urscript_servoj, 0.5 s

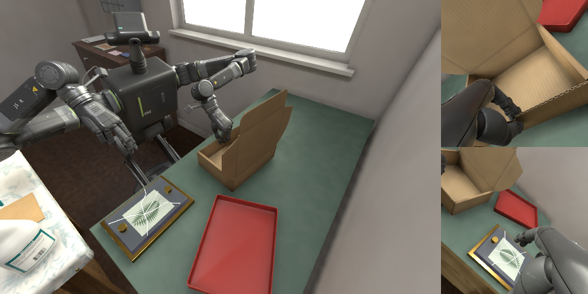R joints 132 75 -72 130 103 -94 44, 361 -263 199, 0 0 -100, 97 26 0, 96, tips 15 -12 123, 23 106 124, 6 106 125, -10 40 66, -21 39 60. L joints 118 35 -97 126 67 -88 97, 459 89 37, 0 0 -100, -100 -9 0, 0, tips 14 -38 124, 23 -50 126, 8 -52 124, -9 -40 59, -21 -40 53. Torso joints 168. Base. Camera 911 -376 605, -51 52 -68, 72 69 -1
servoj([2.3096, 1.3094, -1.2601, 2.2609, 1.7925, -1.6348, 0.7635]) # right
rq_move(0) # right
set_thumb([0.015, -0.012, 0.123]) # right
set_index([0.023, 0.106, 0.124]) # right
set_middle([0.006, 0.106, 0.125]) # right
set_ring([-0.010, 0.040, 0.066]) # right
set_little([-0.021, 0.039, 0.060]) # right
servoj([2.0667, 0.6163, -1.6983, 2.2021, 1.1657, -1.5351, 1.6940]) # left
rq_move(255) # left
set_thumb([0.014, -0.038, 0.124]) # left
set_index([0.023, -0.050, 0.126]) # left
set_middle([0.008, -0.052, 0.124]) # left
set_ring([-0.009, -0.040, 0.059]) # left
set_little([-0.021, -0.040, 0.053]) # left
set_torso([0.168])
set_base([0.000, 0.000, 0.0000])

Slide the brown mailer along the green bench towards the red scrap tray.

servoj([2.3037, 1.3123, -1.2645, 2.2647, 1.7882, -1.6293, 0.7631]) # right
servoj([2.0380, 0.6446, -1.7335, 1.9879, 1.1359, -1.4082, 1.4895]) # left
set_thumb([0.018, -0.064, 0.112]) # left
set_index([0.021, -0.039, 0.121]) # left
set_middle([0.005, -0.040, 0.118]) # left
set_ring([-0.010, -0.041, 0.057]) # left
set_little([-0.021, -0.040, 0.052]) # left
set_torso([0.170])
